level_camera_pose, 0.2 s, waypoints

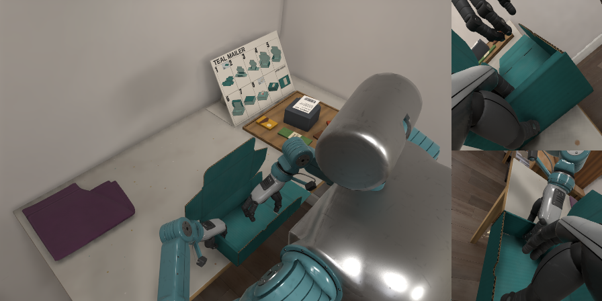R 117 875 682, 7 100 0, -94 7 -33, 64, tips 15 8 125, 21 86 126, 4 87 125. L -25 967 633, 10 99 10, -68 14 -72, 4, tips 14 -39 122, 16 -58 124, 5 -59 122. Base. Camera 1818, 0 67 74, 100 0 0
R529719420507600500406507467064t500500500i500500500m500500500 L494742408510599510432514428004t500500500i500500500m500500500 B500500500

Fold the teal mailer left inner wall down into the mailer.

R526719418497600502414498449059t500504500i500497500m500497500 L494742408510599510432514428000t507478490i504517492m500507496
